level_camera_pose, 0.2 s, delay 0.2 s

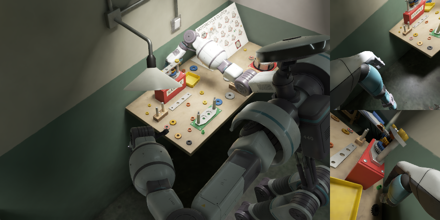R -43 1362 1609, -21 97 10, -83 -13 -54, 14, tips 21 34 153, 23 82 155, 9 55 93. L -159 1194 810, 15 97 -20, 58 -25 -78, 119, tips 22 14 152, 30 -130 154, 6 -130 154. Base. Camera 1428, -5 73 68, 100 6 0
R489840652479597510417487446014t500500500i500500500m500500500 L460798453515597480558475422119t500500500i500500500m500500500 B500500500

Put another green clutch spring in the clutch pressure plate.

R481844648474596507421483441015i500501500
